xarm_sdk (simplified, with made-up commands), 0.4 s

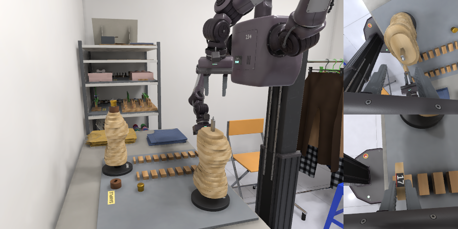R 229 -140 135, 4 48 -87, 100 -5 2, 14. L 349 162 468, -13 -20 -97, 84 -55 0, 49. Base. Camera 736 898 580, -28 -93 -23, -96 29 0
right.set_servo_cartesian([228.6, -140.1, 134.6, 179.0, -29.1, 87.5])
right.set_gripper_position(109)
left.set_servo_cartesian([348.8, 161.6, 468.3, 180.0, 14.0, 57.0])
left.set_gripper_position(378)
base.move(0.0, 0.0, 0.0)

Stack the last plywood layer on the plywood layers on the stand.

right.set_servo_cartesian([268.6, -116.1, 185.0, 165.1, -28.2, 94.2])
right.set_gripper_position(2)
left.set_servo_cartesian([349.0, 161.7, 468.3, 180.0, 14.0, 57.0])
